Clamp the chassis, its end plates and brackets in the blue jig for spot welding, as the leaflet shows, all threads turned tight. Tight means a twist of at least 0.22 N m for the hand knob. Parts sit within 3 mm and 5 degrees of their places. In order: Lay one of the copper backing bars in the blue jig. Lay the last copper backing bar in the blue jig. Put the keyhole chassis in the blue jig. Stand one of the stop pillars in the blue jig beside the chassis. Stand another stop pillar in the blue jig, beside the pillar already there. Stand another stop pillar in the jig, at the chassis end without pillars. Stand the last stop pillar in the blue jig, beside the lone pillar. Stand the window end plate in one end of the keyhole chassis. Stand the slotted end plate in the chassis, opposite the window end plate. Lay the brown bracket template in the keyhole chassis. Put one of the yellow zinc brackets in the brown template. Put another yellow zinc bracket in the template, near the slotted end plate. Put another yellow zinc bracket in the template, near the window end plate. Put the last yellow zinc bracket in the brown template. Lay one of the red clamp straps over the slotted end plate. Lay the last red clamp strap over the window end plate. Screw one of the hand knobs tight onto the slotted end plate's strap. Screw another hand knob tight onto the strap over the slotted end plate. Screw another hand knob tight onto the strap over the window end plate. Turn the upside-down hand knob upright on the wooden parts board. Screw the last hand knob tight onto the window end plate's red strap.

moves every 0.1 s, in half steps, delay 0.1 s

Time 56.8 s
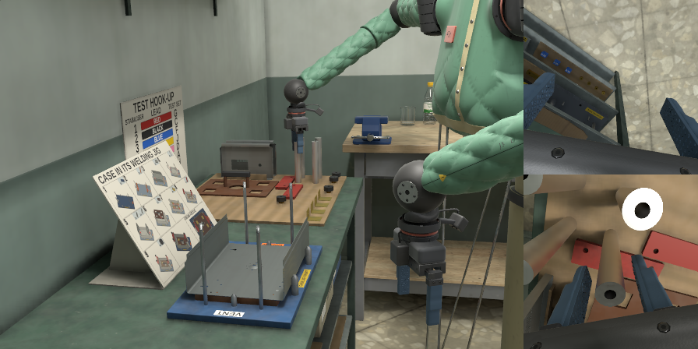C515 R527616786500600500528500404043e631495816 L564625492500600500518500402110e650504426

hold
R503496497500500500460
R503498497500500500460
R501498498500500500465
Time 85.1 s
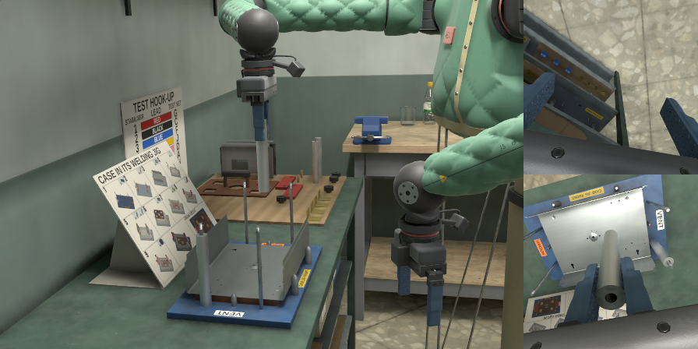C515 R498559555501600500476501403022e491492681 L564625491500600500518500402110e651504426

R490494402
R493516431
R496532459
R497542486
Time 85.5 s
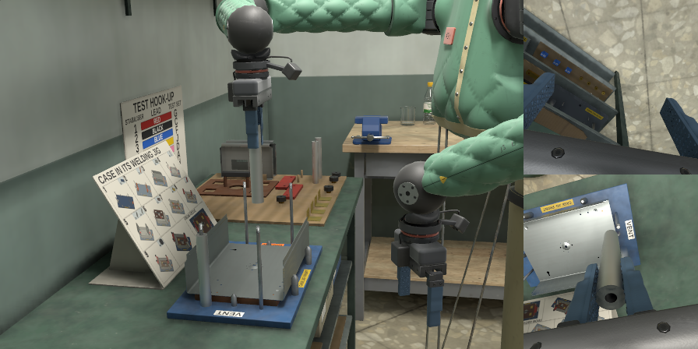C515 R495559534501600500476501403022e492493661 L564625491500600500518500402110e651505426

R501538498
R500520504
hold
hold
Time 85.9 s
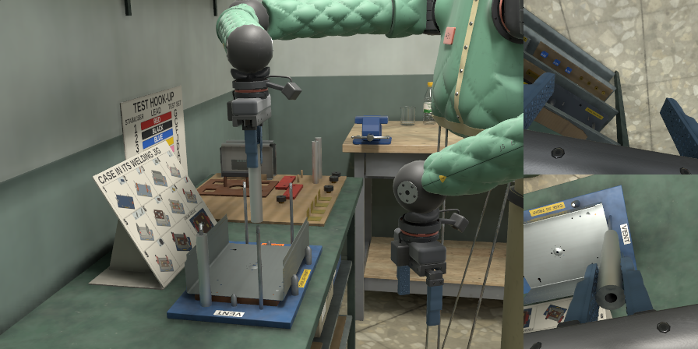C515 R495567531500600500476500403022e492498658 L564625491500600500518500402110e651505426

R504498502
hold
hold
R502494505
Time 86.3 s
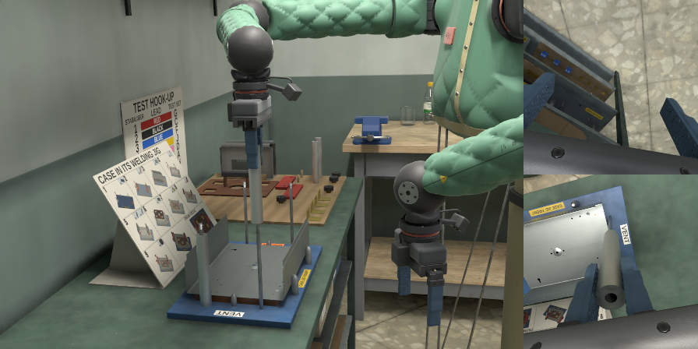C515 R495568531500600500476500403022e492498658 L564625491500600500518500402110e651505426

R503494508
hold
hold
hold
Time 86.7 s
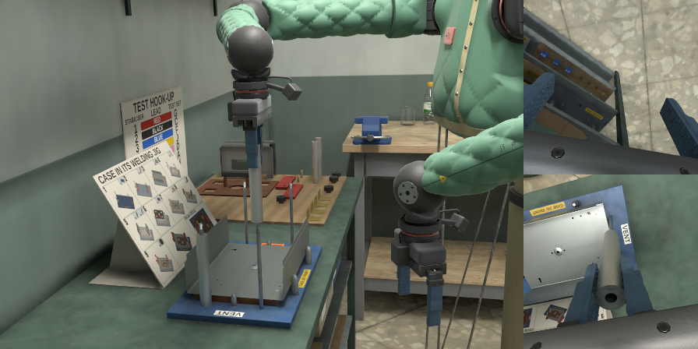C515 R495568532500600500476500403022e492498659 L564625491500600500518500402110e651505426

hold
R501500503
R501506503
R503508503
R503506503e503504482
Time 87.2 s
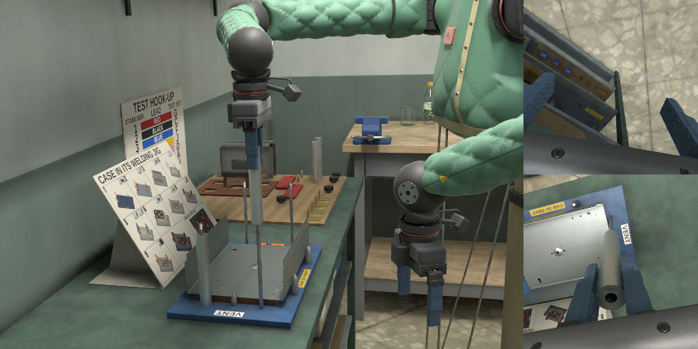C515 R495569532500600500476500403022e492499659 L564625491500600500518500402110e651505426

R503506503
R501506503
R503508503
R503492503 L501496503
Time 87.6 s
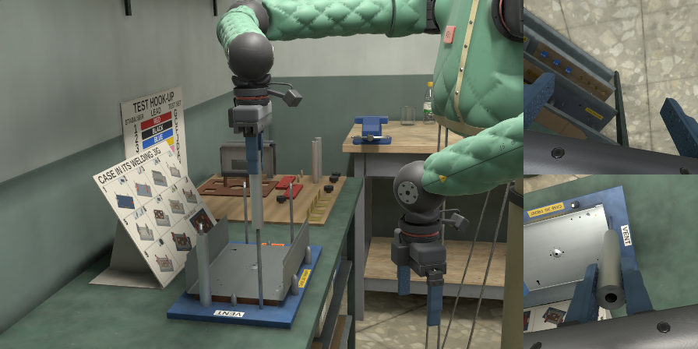C515 R495571532500600500476500403022e492499658 L564625491500600500518500402110e650504426

hold
R501488503
hold
hold
hold
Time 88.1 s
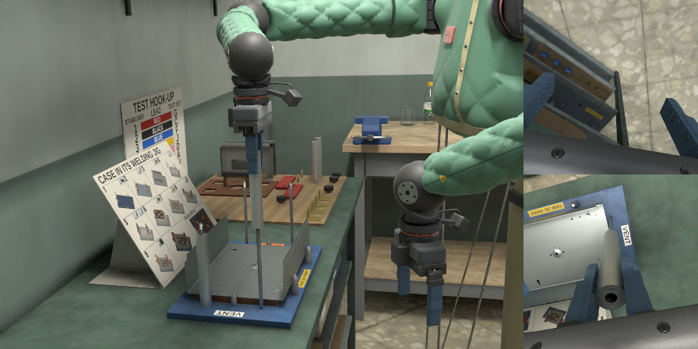C515 R495570532500600500476500403022e492499658 L564625491500600500518500402110e650504426

R502490501
R503486503
R503488503
hold
hold
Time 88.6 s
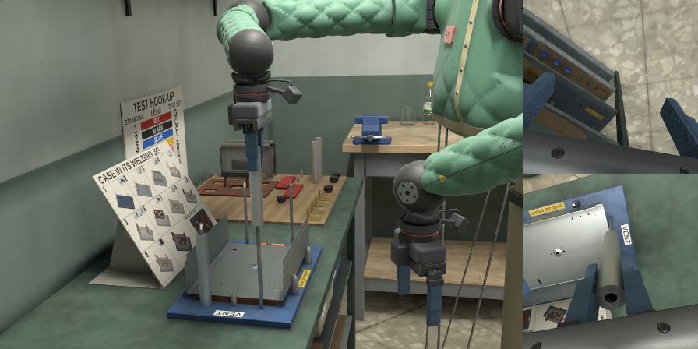C515 R495569532500600500476500403022e492498659 L564625491500600500518500402110e650504426

hold
R501500503
R501504503
R501506503
R501504503
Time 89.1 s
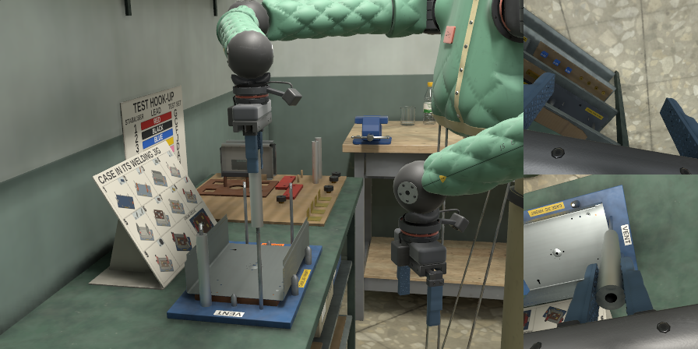C515 R495570532500600500476500403022e492499658 L564625491500600500518500402110e650504426

R501506503
R503506503
hold
hold
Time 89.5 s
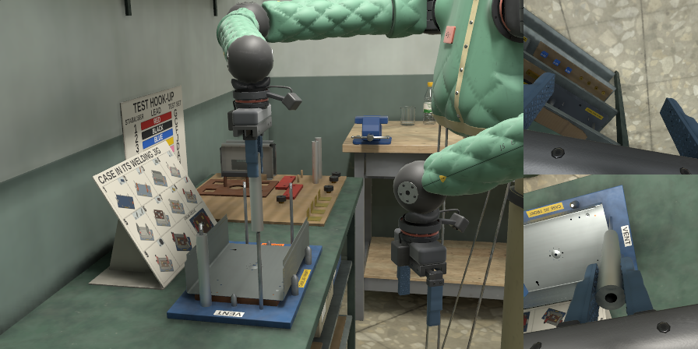C515 R495572532500600500476500403022e493500658 L564625491500600500518500402110e650504426

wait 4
R504494502
hold
hold
hold
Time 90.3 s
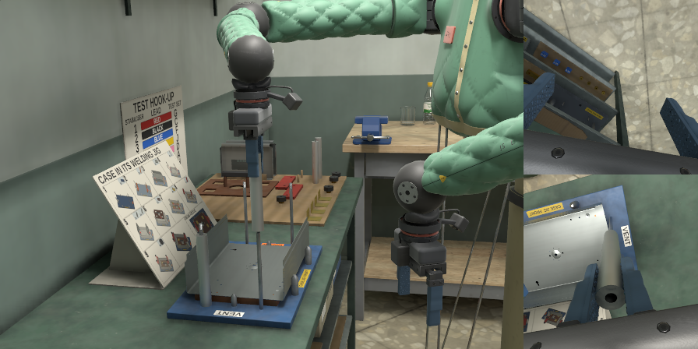C515 R495572531500600500476500403022e493500658 L564625491500600500518500402110e650504426

R500514504
R500536504
R503560503e506540481
R503572503e507542479
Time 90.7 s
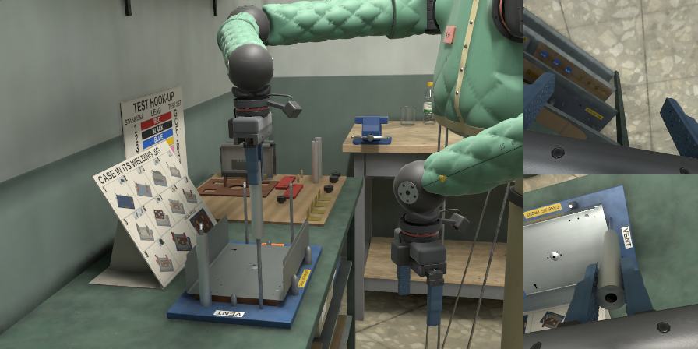C515 R495577532500600500476500403022e493503658 L564625491500600500518500402110e650504426

R501580503497500501500e508552482
R501582503e509556484
R503580503e511554481
R503576503e511552479
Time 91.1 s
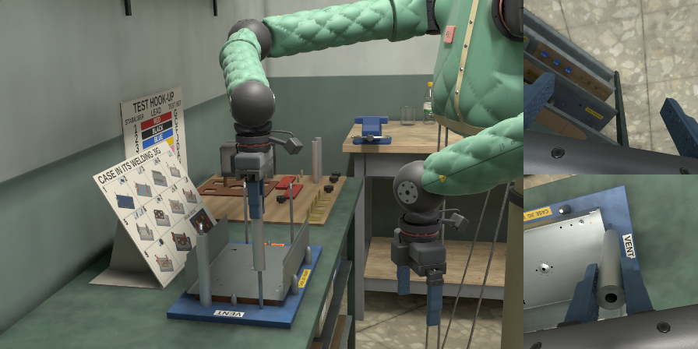C515 R495595532500600499476499403022e494511657 L564625491500600500518500402110e650504426

R501566503e511546479
R501554503e511542479
R501540503e510530482
R501532503
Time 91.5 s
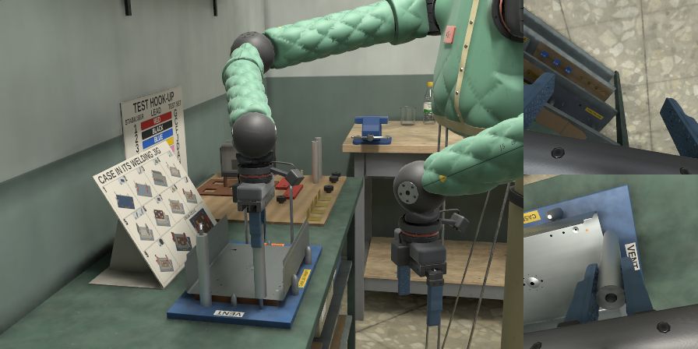C515 R495609531500600499476499403022e495520655 L564625491500600500518500402110e650504426

R501526503
R501522503
R501510503
hold
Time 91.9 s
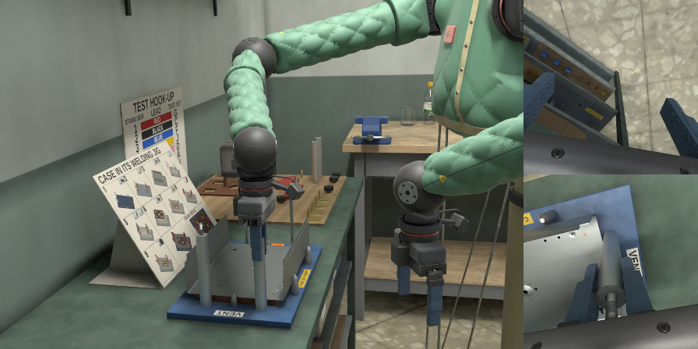C515 R495615531500600499476499403022e496523654 L564625491500600500518500402110e650504426

hold
R501500503497500501514
hold
hold
hold
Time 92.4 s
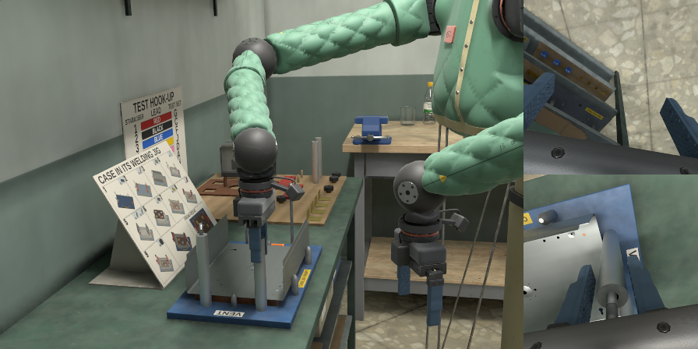C515 R495615532500600499476499403036e496524655 L564625491500600500518500402110e650504426

R503496503500500500500
hold
hold
R504476502
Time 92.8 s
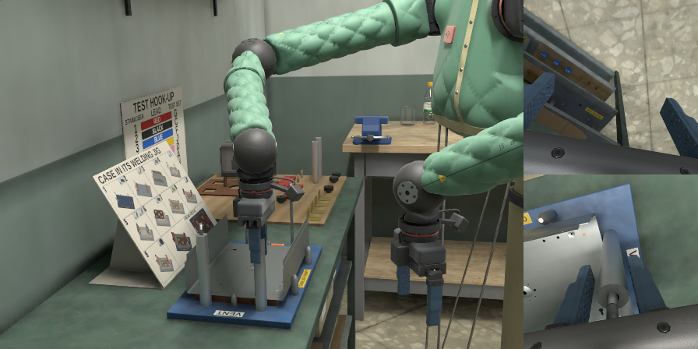C515 R495615532500600499476499403036e496524655 L564625491500600500518500402110e650504426

R501452503
R501420503e494464493
R501404507e492450499
R506400522e490452513
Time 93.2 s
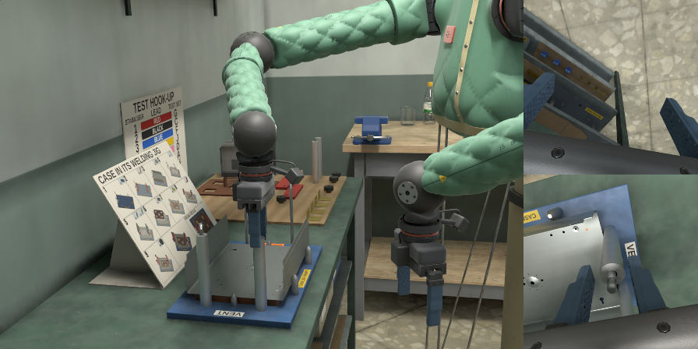C515 R495604532500600499476499403036e495520656 L564625491500600500518500402110e650504426

R509422545e489464530
R513452580e487476566
R518478608e488492588
R520494624e491500601
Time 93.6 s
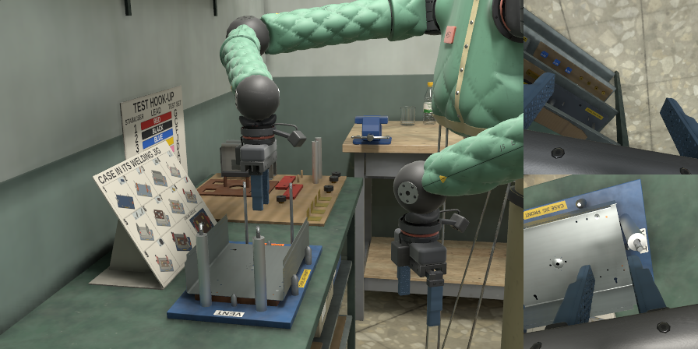C515 R497591543499600498476498403036e492509666 L564625491500600500518500402110e650504426

R522498630501502498500e496500605
R523500632e500494611
R523500632e505496613
R522498630e511494611
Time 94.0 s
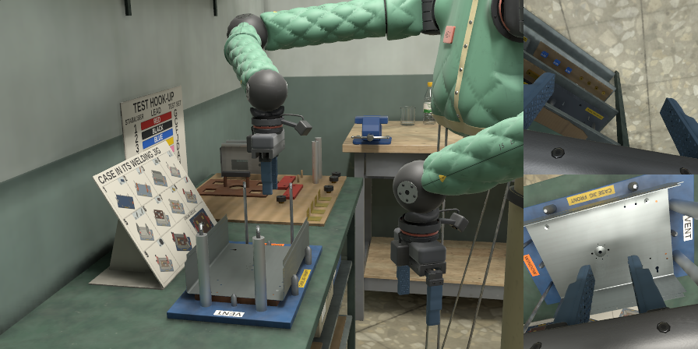C515 R502590569500600498475498403036e491508691 L564625491500600500518500402110e650504426

R523500632503502499503
R524500635
R522500634e529494619
R521500631e535492615
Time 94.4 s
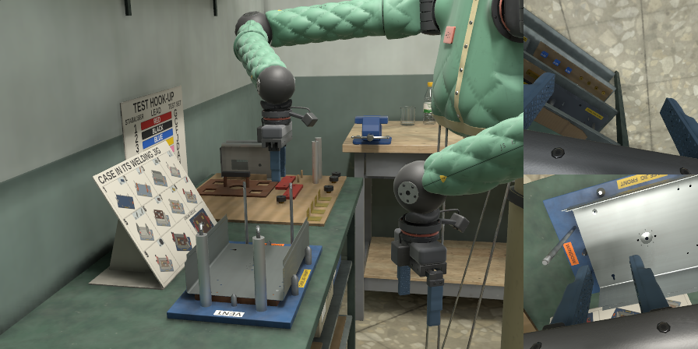C515 R507590596500600499474499403039e496506716 L564625491500600500518500402110e651504426

R522500630500502500500e543496617
R522500630e551498618
R523500632e559494620
R522500630e565490616
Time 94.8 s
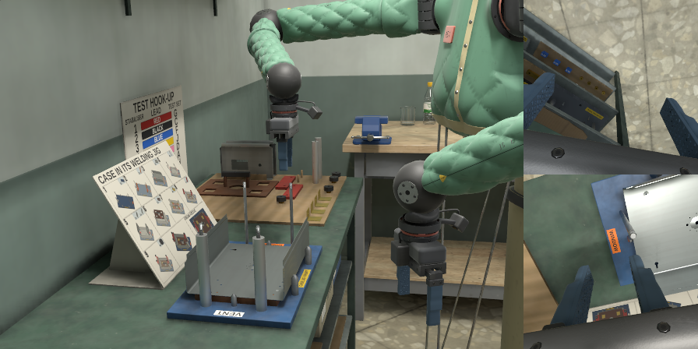C515 R512591623500600498473498404039e506504743 L564625491500600500518500402110e650504426

R522500630
R521500631503502499500
R522504630
R522502630e601490609
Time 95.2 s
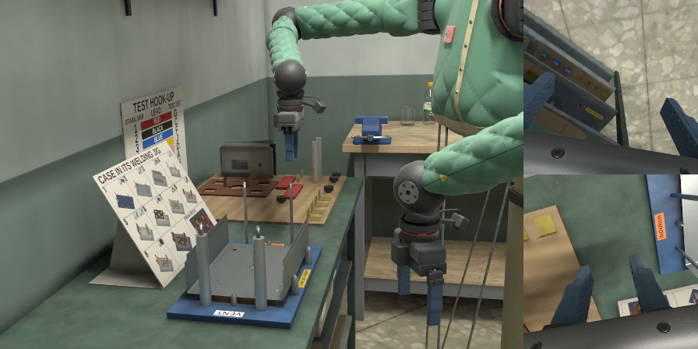C515 R517591647500600499473499404039e524503769 L564625491500600500518500402110e650504426

R522502630e612492608
R521502627500502500500e619494597
R523502628e627494590
R522502630
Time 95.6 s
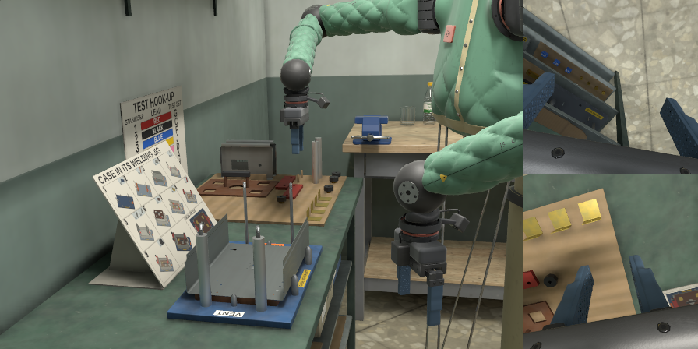C515 R522592676500600499472499404039e549501792 L564625491500600500518500402110e650504426

R524502630
R522502630502502501500
R520502629
R522502630
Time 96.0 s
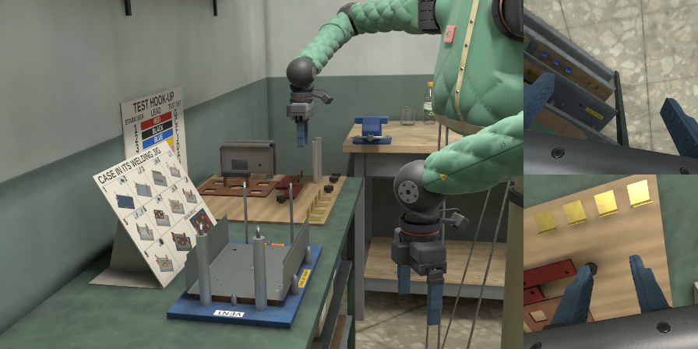C515 R528593703500600499471499404039e582501808 L564624492500600500518500402110e650504426

R521502627502500501503e640500530
R522502630
R522500625500502500500
R523500628e619494506
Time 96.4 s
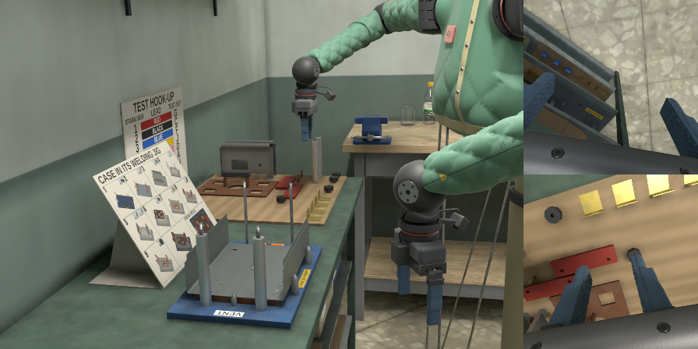C515 R532593727499600499471499404042e614500815 L564624492500600500518500402110e650504426

R523502628e613496501
R521502627502502501500e602500496
R522502625e590496493
R522500625e576496490
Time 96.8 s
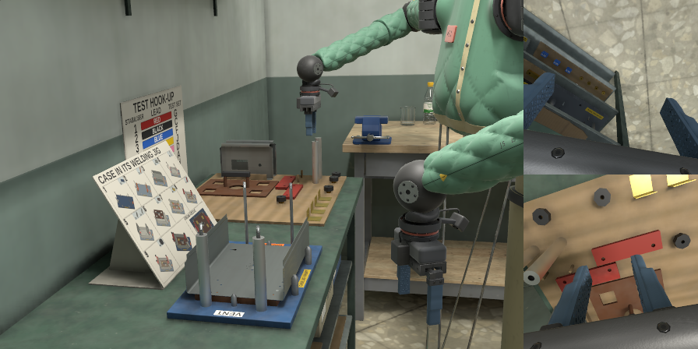C515 R538594757500600499470499405042e640499815 L564624492500600500518500402110e649504426

R522502616e563494490
R517512597e538496493
R514524574503502499500e517498496
R508532541e500504500
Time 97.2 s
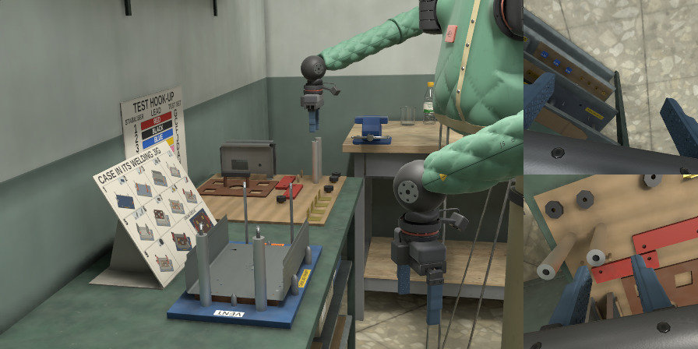C515 R542596779500600499470499405042e655498813 L564625492500600500518500402110e649504426

R503534514
R502522501
hold
hold
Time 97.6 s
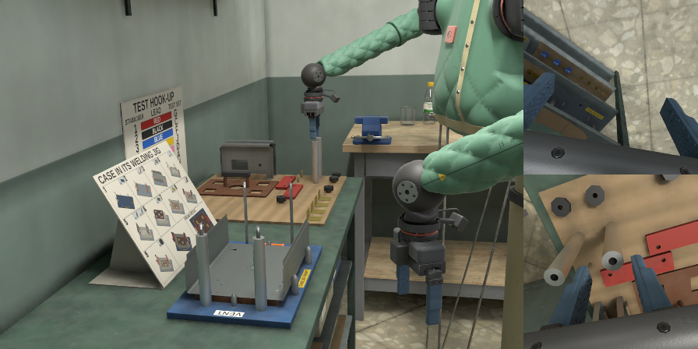C515 R542602783500600500469500405042e655498813 L564624492500600500518500402110e649504426

hold
hold
hold
R502498496
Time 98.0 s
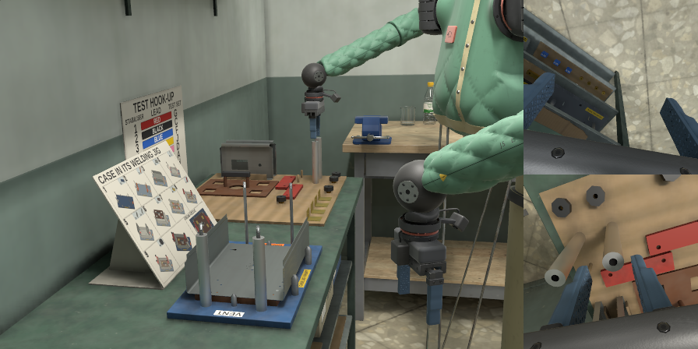C515 R543602783500600500469500405042e655498813 L564624492500600500518500402110e649504426

R501498494
R502498496
hold
hold
R503508499
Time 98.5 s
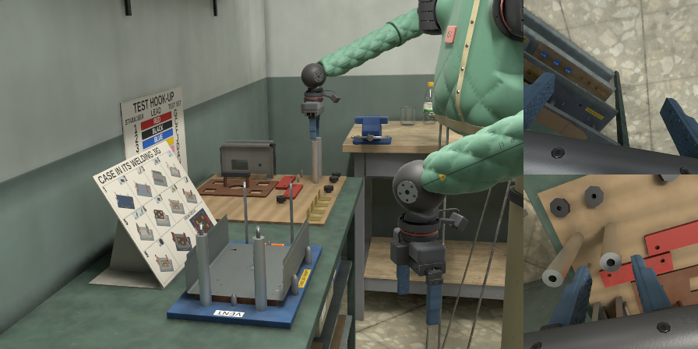C515 R542602782500600500469500405042e655498813 L564624492500600500518500402110e649504426

R503520499
R503524499
R503524499
R503532499
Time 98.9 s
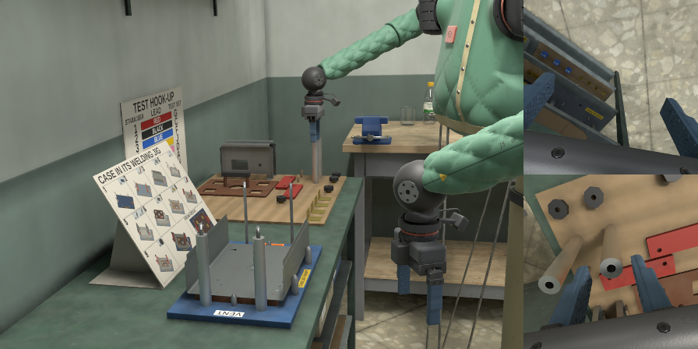C515 R543606782500600500469500405042e653498813 L564624492500600500518500402110e649504426

R503540499e477510503
R502540501
R503530499
R503514499
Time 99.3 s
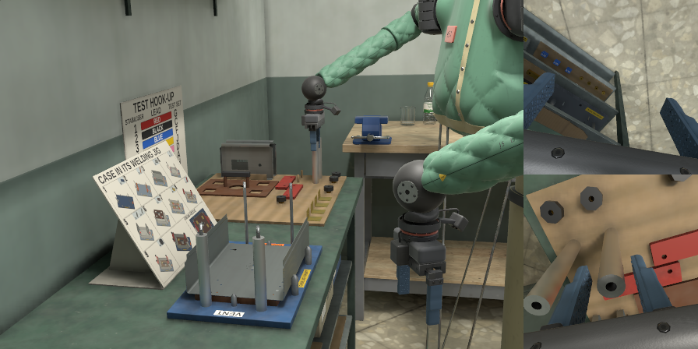C515 R542614783500600500469500405042e649499814 L564624492500600500518500402110e649504426

hold
R503496499
R503496499499500502460
R503498499500500500460
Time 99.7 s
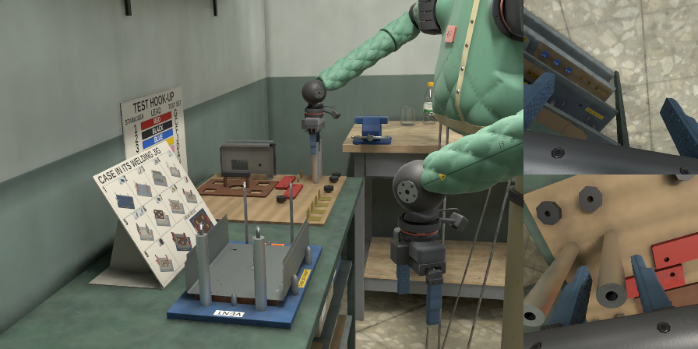C515 R543617783500600500469500405042e648499814 L564624492500600500518500402110e649504426

R501498498500500500460
R501498498500500500477
hold
hold
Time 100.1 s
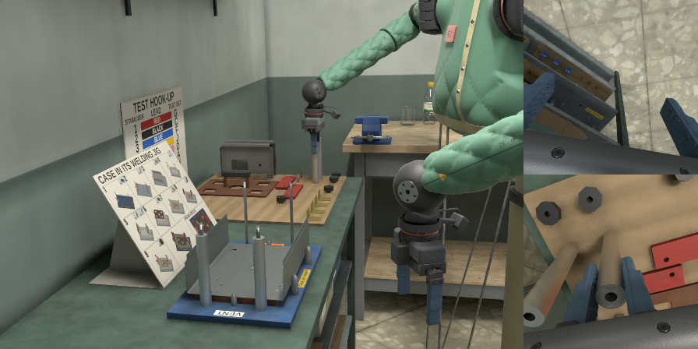C515 R543616782500600500469500405024e647499814 L564624492500600500518500402110e649504426

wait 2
R503476499
R501454498
R500430491e528500497
R496418479e523502497
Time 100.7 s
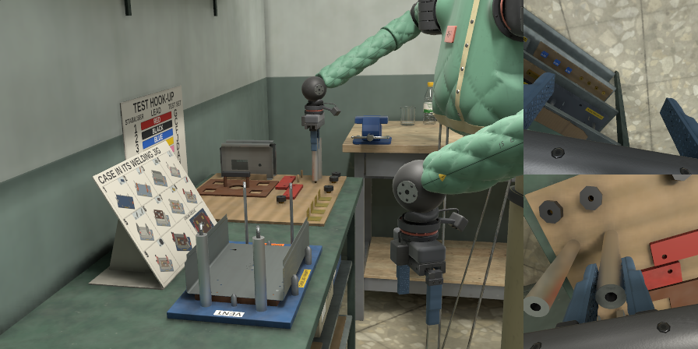C515 R542612782500600500469500405024e650498814 L564624492500600500518500402110e649504426

R486426446499498502500e496504500
R475448413e456506507
R466462392e422504510
R460464380498498499500e406504510
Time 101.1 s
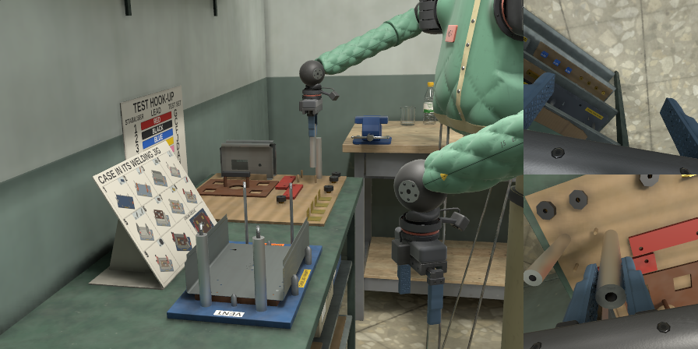C515 R539599772500600500469500405024e650499814 L564624492500600500518500402110e649504426

R462464377e397508506
R464464377500498500500e389504504
R467466381e383502499
R467464379e374502493
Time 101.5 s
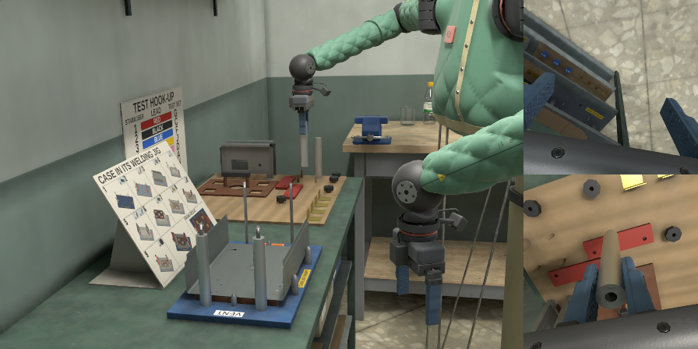C515 R530592748500600500470500404024e630500816 L564625492500600500518500402110e649504426

R464462377499498502500
R464464377
R463464379498498499500
R464464377
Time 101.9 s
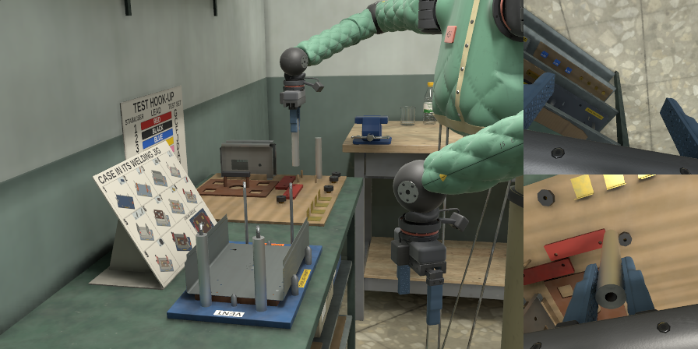C515 R522585723500600500471500404024e603500814 L564624492500600500518500402110e650504426

R463466379500498500500
R464464377500498500500e347484440
R465464380e353480432
R465462380499498502500e359478419
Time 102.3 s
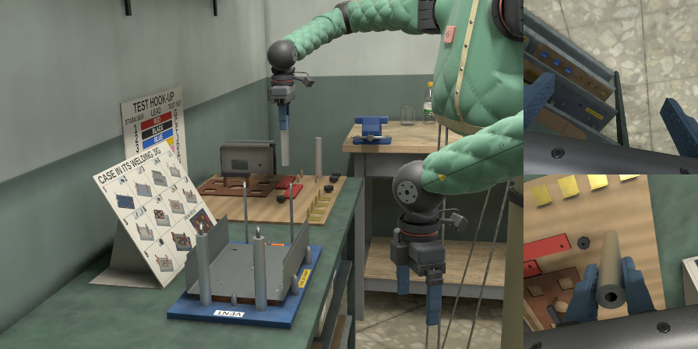C515 R512579697501600500473500404024e573498805 L564625492500600500518500402110e650504426

R465464380e366484416
R464464382497498501500e376484409
R465464380498498499500e379480402
R463464379500498500500e382476394
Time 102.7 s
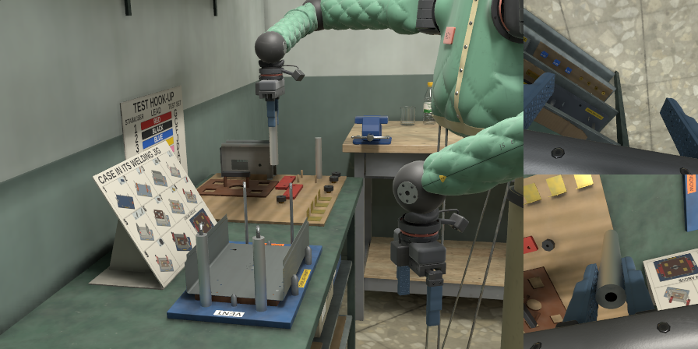C515 R505572675500600500473500404024e546494790 L564625491500600500518500402110e651505426

R463466379e393480390 Le485496500
R462466381499498502500e403484388
R464466382e412486386
R464460382497498501500e420482382
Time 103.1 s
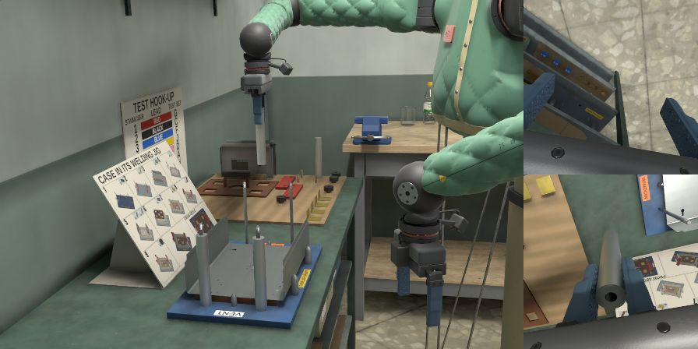C515 R495565647500600500475501403024e523490768 L564625491500600500518500402110e650504426

R468468392e432484390
R471474407498498499500
R480498435
R488524462
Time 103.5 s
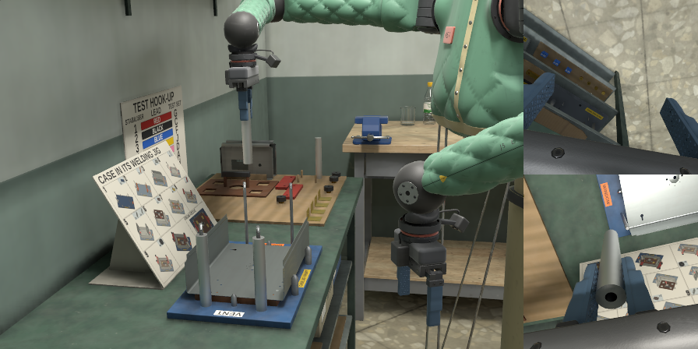C515 R487559623501600500476500403024e509486747 L564625491500600500518500402110e651504426

R496540485499500502500
R500538500
R503524503
hold
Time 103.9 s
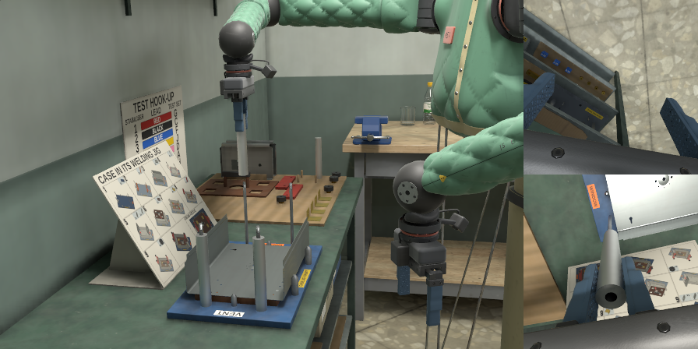C515 R485566618500600500476500403024e505489742 L564625491500600500518500402110e651504426

hold
hold
hold
hold
